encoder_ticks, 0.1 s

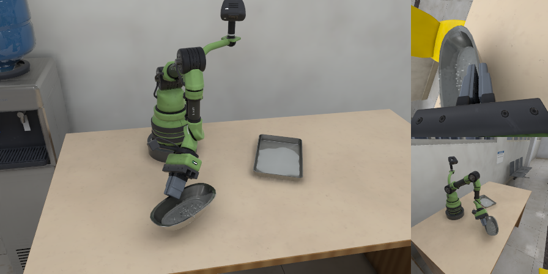R joints 35 55 127 -155 62 17, 231 -276 94, 17 -77 -61, -89 14 -42, 4. Camera 719 -839 706, -49 71 -51, 82 57 1
2444,2670,3489,287,2757,2239,4

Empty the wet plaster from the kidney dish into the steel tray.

2553,2706,3409,315,2727,2207,0
